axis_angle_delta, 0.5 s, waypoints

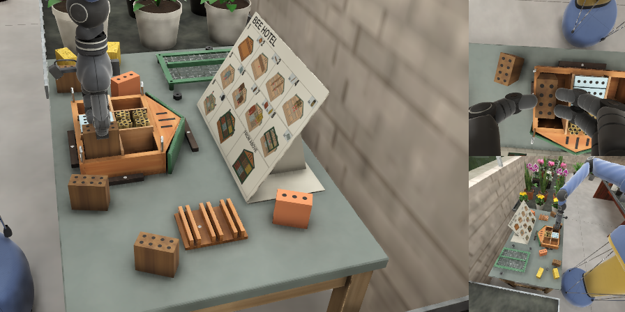R 480 -476 123, -1 -3 -100, 15 99 -3, 28, tips 0 -27 160, 15 23 160, -15 23 161. Base. Camera 282 -1409 754, 40 69 -60, 89 -45 7

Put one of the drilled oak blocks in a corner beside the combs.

position: 0.0 -0.1 -1.3; rotation: -0.68 0.64 0.35 0.8; gripper: 1.4; thumb: 0.0 1.6 -0.9; index: 0.0 -1.4 -0.7; middle: 0.0 -1.4 -0.7
base: 0.0 0.1 0.0
